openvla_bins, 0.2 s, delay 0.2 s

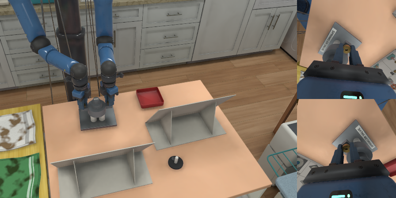R -339 31 1465, -7 72 69, 32 -64 70, 23. L -206 15 1496, -8 72 69, 65 56 -51, 23. Base. Camera 2040, 8 -72 -69

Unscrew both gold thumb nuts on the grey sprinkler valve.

128 128 128 134 67 70 0 128 128 128 135 67 69 0 128 128 128
